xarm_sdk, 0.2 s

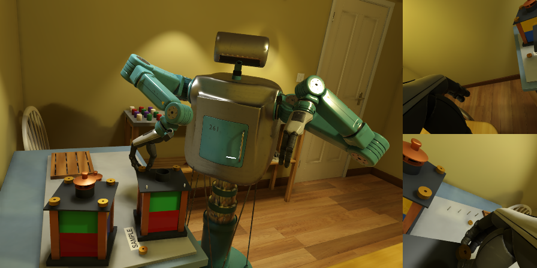R 493 -145 981, 0 0 -100, 17 -99 0, 18, tips 11 30 124, 23 63 125, 7 62 124. L 378 285 1100, 0 0 -100, -100 0 0, 96, tips 15 12 123, 21 -106 124, 4 -106 125. Base. Camera 1226 361 1384, -88 -37 -29, -42 90 11
right.set_servo_cartesian([493.2, -145.1, 980.9, 180.0, -0.1, 9.8])
right.set_gripper_position(155)
right.move_thumb(11.4, 29.8, 123.6)
right.move_index(23.4, 62.9, 124.9)
right.move_middle(6.6, 61.8, 124.4)
left.set_servo_cartesian([377.8, 285.4, 1100.1, 180.0, 0.0, -90.0])
left.set_gripper_position(850)
left.move_thumb(15.1, 12.0, 123.1)
left.move_index(21.2, -105.7, 124.2)
left.move_middle(4.1, -106.2, 125.3)
base.move(0.0, 0.0, 0.0)

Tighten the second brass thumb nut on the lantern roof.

right.set_servo_cartesian([494.4, -144.4, 980.9, 180.0, -0.1, -9.2])
right.set_gripper_position(27)
right.move_thumb(17.8, 39.6, 121.7)
right.move_index(22.8, 60.9, 123.9)
right.move_middle(6.4, 59.3, 123.0)
left.set_servo_cartesian([379.1, 285.3, 1099.7, 179.9, 0.0, -90.0])
base.move(0.1, 0.0, 0.0)
